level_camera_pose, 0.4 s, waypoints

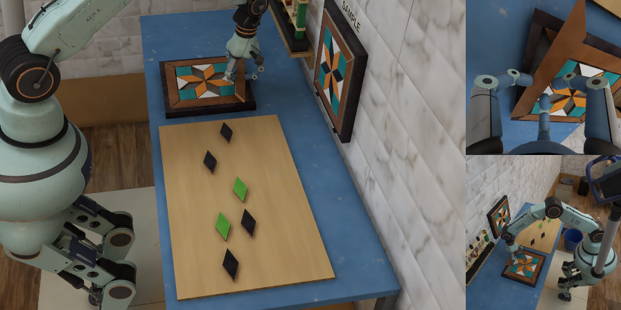R 23 949 1334, -13 99 -3, -99 -13 3, 30, tips 0 -27 133, 17 12 131, -17 12 131. Base. Camera 1003, 1 69 73, 100 -1 0
R506737584487599497401487503030t500500500i500500500m500500500 B500500500

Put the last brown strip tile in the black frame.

R504739592485599498402485484015t500504498i498496498m502497499
